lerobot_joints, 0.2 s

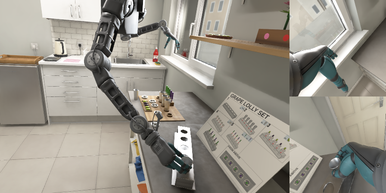R joints -14 30 15 61 -5 4 111, 438 -642 84, 81 22 -55, 26 -97 -1, 41, tips 15 19 124, 24 75 125, 6 73 126, -10 43 56. L joints -45 39 55 133 64 -74 -3, 323 499 384, 0 0 -100, -100 0 0, 96, tips 15 12 123, 21 -106 124, 4 -106 125, -13 -107 122. Torso joints 635. Base. Camera 334 -1195 553, -12 92 -37, 98 16 8
{"right_j1.pos": -13.9, "right_j2.pos": 30.5, "right_j3.pos": 15.2, "right_j4.pos": 61.3, "right_j5.pos": -5.5, "right_j6.pos": 4.4, "right_j7.pos": 110.8, "right_grip.pos": 42, "right_thumb_x.pos": 14.7, "right_thumb_y.pos": 18.5, "right_thumb_z.pos": 124.5, "right_index_x.pos": 23.6, "right_index_y.pos": 75.0, "right_index_z.pos": 125.4, "right_middle_x.pos": 6.2, "right_middle_y.pos": 73.4, "right_middle_z.pos": 125.6, "right_ring_x.pos": -10.0, "right_ring_y.pos": 43.0, "right_ring_z.pos": 56.1, "left_j1.pos": -44.5, "left_j2.pos": 38.8, "left_j3.pos": 55.2, "left_j4.pos": 132.8, "left_j5.pos": 64.4, "left_j6.pos": -73.7, "left_j7.pos": -2.6, "left_grip.pos": 100, "left_thumb_x.pos": 15.0, "left_thumb_y.pos": 12.0, "left_thumb_z.pos": 123.1, "left_index_x.pos": 21.1, "left_index_y.pos": -105.7, "left_index_z.pos": 124.2, "left_middle_x.pos": 4.0, "left_middle_y.pos": -106.2, "left_middle_z.pos": 125.3, "left_ring_x.pos": -12.5, "left_ring_y.pos": -106.9, "left_ring_z.pos": 121.5, "t1.pos": 635.3, "forward.pos": 0.0, "left.pos": 0.0, "turn_left.pos": 0.0}

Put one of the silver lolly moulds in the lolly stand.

{"right_j1.pos": -14.4, "right_j2.pos": 30.6, "right_j3.pos": 15.2, "right_j4.pos": 62.2, "right_j5.pos": -5.3, "right_j6.pos": 3.9, "right_j7.pos": 111.0, "right_grip.pos": 70, "right_thumb_x.pos": 14.7, "right_thumb_y.pos": 3.5, "right_thumb_z.pos": 124.5, "right_index_x.pos": 23.6, "right_index_y.pos": 90.0, "right_index_z.pos": 125.5, "right_middle_x.pos": 6.2, "right_middle_y.pos": 89.4, "right_middle_z.pos": 125.6, "right_ring_x.pos": -10.0, "right_ring_y.pos": 42.0, "right_ring_z.pos": 61.1, "left_j1.pos": -44.5, "left_j2.pos": 38.8, "left_j3.pos": 55.2, "left_j4.pos": 132.8, "left_j5.pos": 64.4, "left_j6.pos": -73.8, "left_j7.pos": -2.6, "left_grip.pos": 100, "left_thumb_x.pos": 15.0, "left_thumb_y.pos": 12.0, "left_thumb_z.pos": 123.1, "left_index_x.pos": 21.1, "left_index_y.pos": -105.6, "left_index_z.pos": 124.2, "left_middle_x.pos": 3.9, "left_middle_y.pos": -106.2, "left_middle_z.pos": 125.3, "left_ring_x.pos": -12.6, "left_ring_y.pos": -106.9, "left_ring_z.pos": 121.5, "t1.pos": 635.3, "forward.pos": 0.0, "left.pos": 0.0, "turn_left.pos": 0.0}
